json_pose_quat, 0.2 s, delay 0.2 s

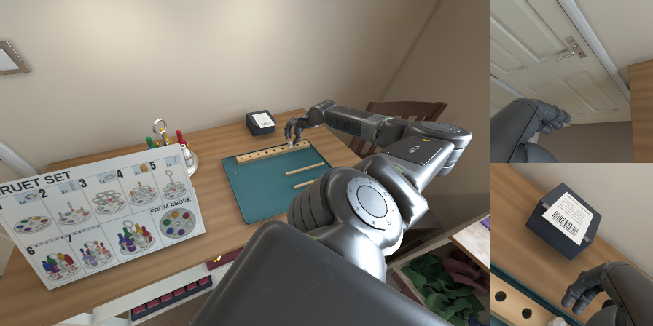R 251 -720 68, 0 0 -100, 83 -56 -1, 32, tips 15 23 124, 24 70 125, 6 70 125, -10 40 66, -21 39 60. L 565 210 458, 0 0 -100, -100 0 0, 96, tips 15 12 123, 21 -106 124, 4 -106 125, -13 -107 122, -28 -104 102. Base. Head -54 46. Camera 51 -67 603, 39 -56 -73, -81 -59 2
{"right": {"position": [0.251, -0.720, 0.068], "rotation": [0.003, -0.883, -0.470, 0.001], "gripper": 0.032, "thumb": [0.015, 0.023, 0.124], "index": [0.024, 0.070, 0.125], "middle": [0.006, 0.070, 0.125], "ring": [-0.010, 0.040, 0.066], "little": [-0.021, 0.039, 0.060]}, "left": {"position": [0.565, 0.210, 0.458], "rotation": [0.001, 0.707, -0.707, -0.001], "gripper": 0.096, "thumb": [0.015, 0.012, 0.123], "index": [0.021, -0.106, 0.124], "middle": [0.004, -0.106, 0.125], "ring": [-0.013, -0.107, 0.122], "little": [-0.028, -0.104, 0.102]}, "base": [0.000, 0.000, 0.000], "head": [-0.943, 0.807]}

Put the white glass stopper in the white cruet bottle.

{"right": {"position": [0.253, -0.721, 0.044], "rotation": [-0.002, -0.882, -0.470, 0.000], "ring": [-0.010, 0.041, 0.065], "little": [-0.022, 0.039, 0.060]}, "left": {"position": [0.565, 0.210, 0.459], "rotation": [0.002, 0.707, -0.707, -0.001]}}
